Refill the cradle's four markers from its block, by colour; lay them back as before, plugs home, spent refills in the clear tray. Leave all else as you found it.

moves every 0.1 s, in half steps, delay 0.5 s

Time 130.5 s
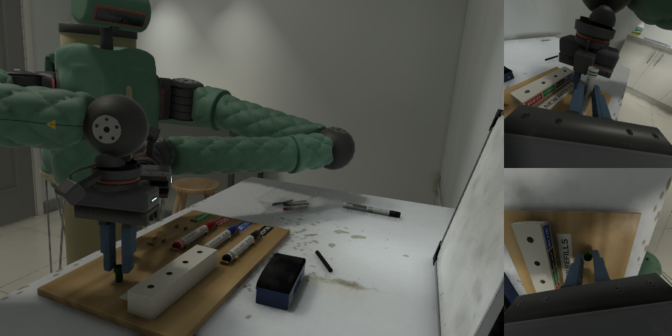C513 R452573385499600500401499517018e327510391 L450555400503524403400500497016e557540516

R501484501
R500464500
R499432501500500500505e507470502
R499402501
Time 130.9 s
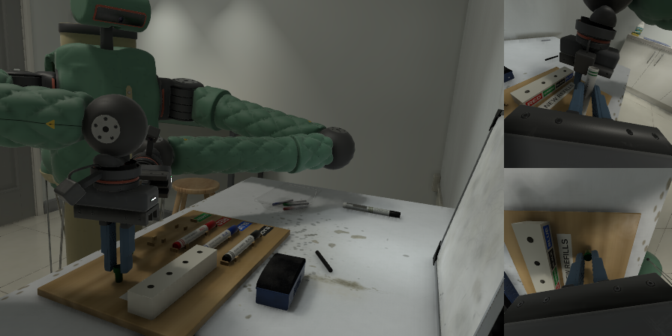C513 R452573385500600500401500517015e326510391 L450555400503524403400500497016e557540516

R501378504
R500372506501498501500e512452505
R496378514506494500500e512456505
R494398527516490500500e511472504
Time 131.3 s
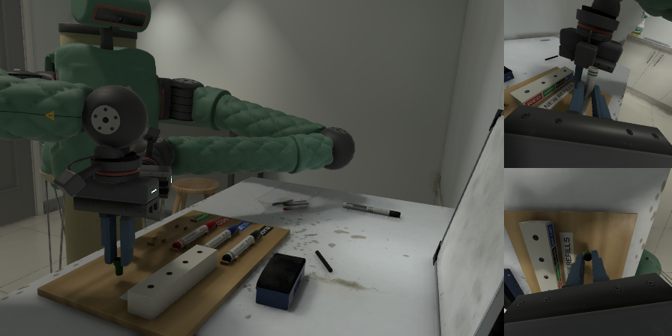C513 R452568385500600500401500517015e326509391 L450555400503524403400500497016e557540516

R492434542526484499500e508496501
R488478556533478498500
R487510552528482499500
R492528534516490500500
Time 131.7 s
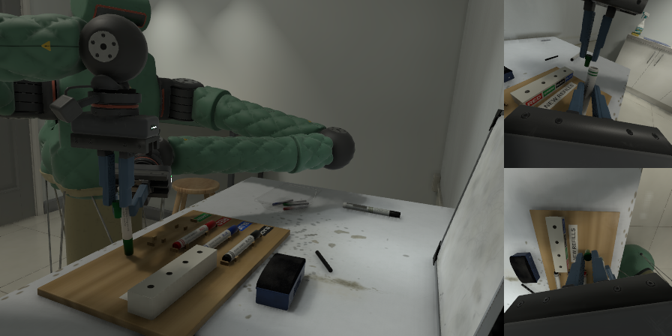C513 R452544385500600501401500516015e326498393 L450555400503524403400500497016e557540516

R496526517
R499514508
hold
hold
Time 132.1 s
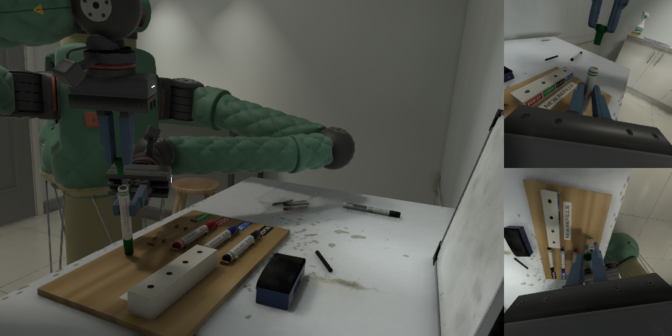C513 R450533394500598519400499503015e326495393 L450555400503524403400500497016e557540516

hold
hold
hold
hold
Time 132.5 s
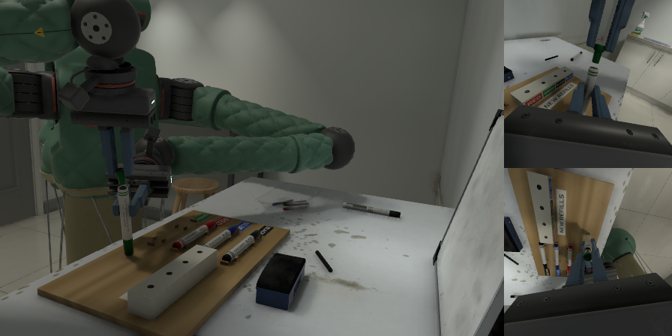C513 R450538397499597523400499500015e325499392 L450555400503524403400500497016e557540516

R498504504501500501490
R498512504
R500516506501500501500
R498516507
R498518507 L499500501
R500518506 L500504503
R500516506
